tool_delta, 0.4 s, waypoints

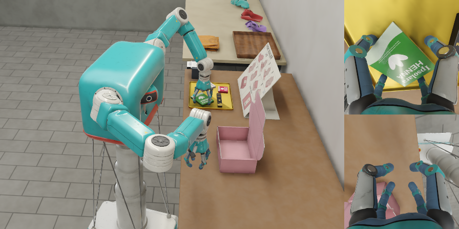R 123 1024 1164, 1 100 -1, -46 1 89, 44, tips 0 -29 124, 29 0 123, 0 29 123, -29 0 124. L 201 1158 1866, 0 100 -1, 82 0 57, 101, tips 0 60 124, 62 0 123, 0 -55 123, -57 0 123. Base. Camera 1174, 1 56 83, 100 -2 0

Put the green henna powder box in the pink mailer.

R499500500500500500500i501500500m500501500r500500500 L500500485500499500463t500473499i458500497m500539494r540500495 B500500500
